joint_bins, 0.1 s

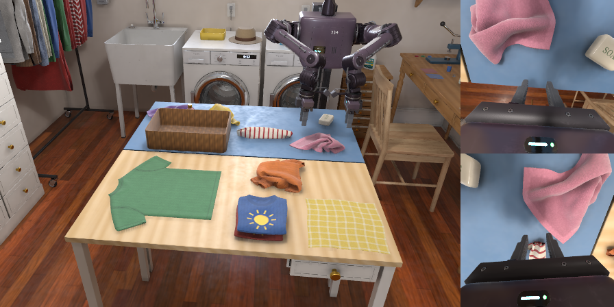R joints 106 13 -120 63 -73 24 43, 606 -130 87, 0 -2 -100, 99 12 0, 37. L joints 105 7 -120 62 -72 25 55, 598 76 82, 0 1 -100, -100 0 0, 37. Torso joints 664. Base. Camera 2231 -319 870, -85 -8 -51, -9 100 0

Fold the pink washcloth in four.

127 122 122 119 130 132 113 75 127 124 128 125 128 128 128 80 128 128 128 128
